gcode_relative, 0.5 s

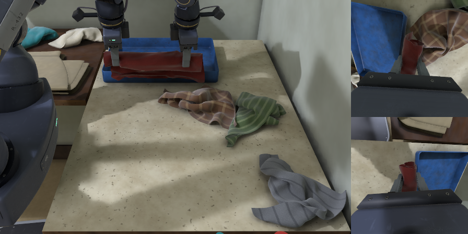R 333 273 124, -1 25 -97, -1 97 25, 35. L 536 245 123, 0 25 -97, 0 -97 -25, 37. Base. Camera 398 -712 611, 9 80 -59, 99 -11 0

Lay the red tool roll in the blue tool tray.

T1 G91 G1 X7.3 Y47.6 Z-27.1 A0.0 B0.1 C-3.2 S30.9
T2 G91 G1 X6.6 Y35.0 Z-26.4 A-0.4 B-0.3 C-3.0 S32.6
